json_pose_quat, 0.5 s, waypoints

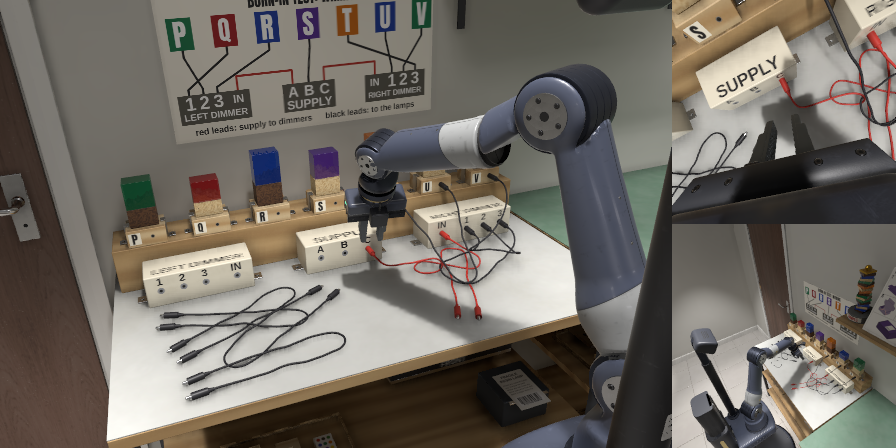R 586 170 116, 42 -8 -90, -19 -98 0, 24. Base. Camera -345 546 621, 86 -28 -43, -33 -94 -5
{"arm": {"position": [0.586, 0.170, 0.116], "rotation": [0.019, 0.971, -0.092, 0.219], "gripper": 0.024}, "base": [0.000, 0.000, 0.000]}

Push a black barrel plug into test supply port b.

{"arm": {"position": [0.563, 0.262, 0.103], "rotation": [0.086, 0.892, -0.396, 0.200]}}
